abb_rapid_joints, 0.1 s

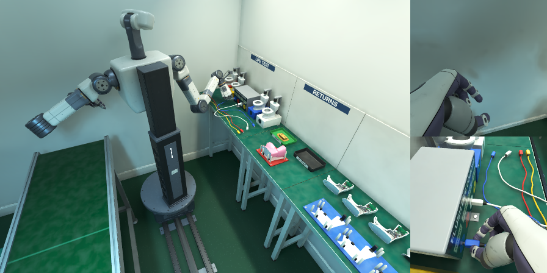R joints -14 16 72 105 -19 -113 140, 24 -685 44, -2 -56 -82, -88 40 -25, 0, tips 14 37 124, 16 58 125, 7 45 63, -10 43 56, -22 42 51. L joints -9 69 -12 131 67 -39 41, 400 202 125, -10 -57 -82, -98 17 0, 12, tips 15 -28 124, 15 -65 125, 6 -44 74, -10 -40 66, -22 -39 59. Torso joints 723. Base. Camera -1088 403 894, 63 -46 -63, -60 -80 -2
T_ROB_R: MoveAbsJ [-14.4,15.9,71.7,104.8,-18.8,-112.8,139.7], vmax, fine, tool0;
T_ROB_R: g_MoveTo 0.0;
T_ROB_R: Set_thumb [14.3,36.7,123.6];
T_ROB_R: Set_index [16.3,57.9,125.1];
T_ROB_R: Set_middle [6.7,45.0,62.7];
T_ROB_R: Set_ring [-9.9,43.2,55.9];
T_ROB_R: Set_little [-21.8,41.5,51.1];
T_ROB_L: MoveAbsJ [-9.5,69.3,-11.8,130.7,67.3,-39.2,40.5], vmax, fine, tool0;
T_ROB_L: g_MoveTo 11.5;
T_ROB_L: Set_thumb [14.8,-28.0,124.4];
T_ROB_L: Set_index [15.2,-65.2,125.4];
T_ROB_L: Set_middle [6.2,-43.8,74.5];
T_ROB_L: Set_ring [-9.7,-40.3,66.1];
T_ROB_L: Set_little [-21.6,-38.9,59.4];
Set_torso [723.1];
Set_base [0.0,0.0,0.0];

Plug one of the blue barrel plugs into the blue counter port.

T_ROB_R: MoveAbsJ [-11.2,17.1,73.2,102.3,-21.6,-113.4,139.2], vmax, fine, tool0;
T_ROB_R: g_MoveTo 0.3;
T_ROB_R: Set_thumb [21.9,69.4,106.7];
T_ROB_R: Set_index [22.8,23.9,106.2];
T_ROB_R: Set_middle [6.7,44.7,63.3];
T_ROB_R: Set_ring [-10.0,43.5,55.8];
T_ROB_R: Set_little [-21.1,40.7,51.9];
T_ROB_L: MoveAbsJ [-9.3,69.2,-11.8,131.0,67.0,-39.4,40.9], vmax, fine, tool0;
T_ROB_L: g_MoveTo 11.7;
T_ROB_L: Set_index [14.4,-66.2,125.1];
T_ROB_L: Set_middle [6.1,-43.7,74.6];
T_ROB_L: Set_ring [-9.7,-40.5,66.6];
T_ROB_L: Set_little [-21.0,-39.0,59.7];
Set_base [-0.2,0.0,0.0];
